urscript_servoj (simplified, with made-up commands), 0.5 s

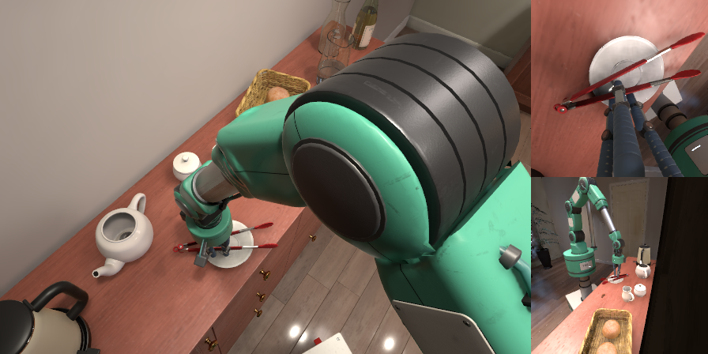R joints -14 7 45 100 -7 31 14, 565 116 33, -2 -7 -100, 12 -99 7, 24. Torso joints 158. Camera 210 218 930, 47 -30 -83, -46 -89 6
servoj([-0.2504, 0.1148, 0.7920, 1.7367, -0.1297, 0.5424, 0.2392])
rq_move(206)
set_torso([0.158])

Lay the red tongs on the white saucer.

servoj([-0.2445, 0.0617, 0.7592, 1.7639, -0.1010, 0.5922, 0.2055])
rq_move(127)
